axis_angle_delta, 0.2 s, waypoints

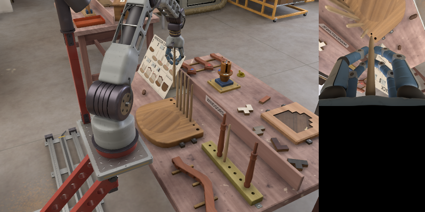R 662 444 312, 2 2 -100, -76 65 0, 8, tips 18 -12 146, 18 11 146, -18 5 146, -18 -5 146. Base. Camera -4 -823 1012, 34 75 -57, 91 -42 -2

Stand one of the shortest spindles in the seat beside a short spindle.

position: 0.5 0.3 -3.6; rotation: 0.89 -0.46 0.05 0.3; gripper: 0.0; thumb: 0.0 1.6 -0.8; index: 0.0 -2.1 -1.1; middle: 0.0 -2.3 -1.3; ring: 0.0 2.3 -1.3
base: 0.0 0.0 0.0
